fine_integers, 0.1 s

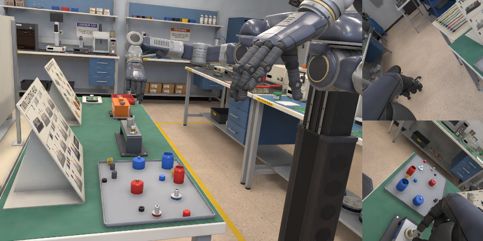R 453 -359 1054, 0 1 -100, 0 100 1, 3, tips 15 34 125, 16 59 126, 6 44 70, -10 41 61, -21 40 55. L 361 380 1227, 0 0 -100, -100 0 0, 96, tips 15 12 123, 21 -106 124, 4 -106 125, -13 -107 122, -28 -104 102. Base. Camera 664 867 1314, -29 -92 -26, -96 28 8
45296,-35862,105377,53,-31408,-127,286,1543,3377,12497,1568,5898,12591,617,4430,6978,-1003,4067,6135,-2118,4017,5532,36142,38000,122661,22162,-22260,-55,9600,1509,1201,12308,2107,-10568,12422,400,-10622,12529,-1251,-10690,12154,-2811,-10439,10221,0,0,0

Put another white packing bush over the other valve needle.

46553,-40961,105015,68,-31397,-54,0,1629,3894,12379,1640,5400,12449,610,4416,6951,-1012,4069,6130,-2073,4024,5516,36135,37998,122627,22162,-22260,-72,9600,1509,1201,12308,2107,-10566,12423,400,-10620,12530,-1251,-10690,12154,-2811,-10438,10221,6,0,-1
